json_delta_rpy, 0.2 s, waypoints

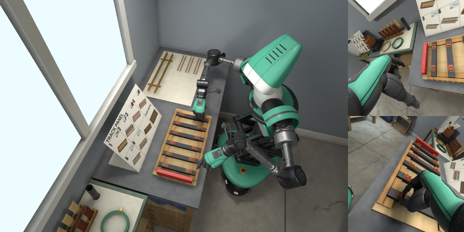R 447 -15 850, -11 10 -99, 42 91 5, 3, tips 17 33 124, 17 57 125, 7 46 63, -10 43 56, -22 41 51. L 514 386 1028, 1 -1 -100, -99 -17 -1, 72, tips 15 12 123, 15 -105 124, 6 -44 75, -10 -40 68, -21 -39 63. Base. Camera 743 841 2046, -8 -60 -80, -99 13 0

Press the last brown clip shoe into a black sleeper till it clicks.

{"right": {"position": {"x": -0.4, "y": -0.4, "z": -8.3}, "rotation": {"roll": -0.3, "pitch": 0.3, "yaw": 0.1}, "grip": 0.00, "thumb": {"thumb_x": -0.3, "thumb_y": 11.1, "thumb_z": -3.0}, "index": {"index_x": 1.3, "index_y": -9.7, "index_z": -3.2}, "middle": {"middle_x": 0.0, "middle_y": 0.0, "middle_z": -0.1}, "ring": {"ring_x": -0.1, "ring_y": 0.2, "ring_z": -0.2}, "little": {"little_x": 0.3, "little_y": 0.0, "little_z": 0.0}}, "left": {"position": {"x": 1.3, "y": 0.1, "z": -0.7}, "rotation": {"roll": 0.0, "pitch": 0.1, "yaw": 0.0}, "thumb": {"thumb_x": -0.1, "thumb_y": -0.2, "thumb_z": 0.1}, "index": {"index_x": -0.1, "index_y": -0.3, "index_z": 0.5}, "middle": {"middle_x": -0.3, "middle_y": -0.2, "middle_z": -1.1}, "ring": {"ring_x": 0.8, "ring_y": -0.1, "ring_z": -1.8}, "little": {"little_x": 0.9, "little_y": 0.0, "little_z": -2.8}}, "base": {"forward": -0.1, "left": -0.2, "turn_left": 0.0}}
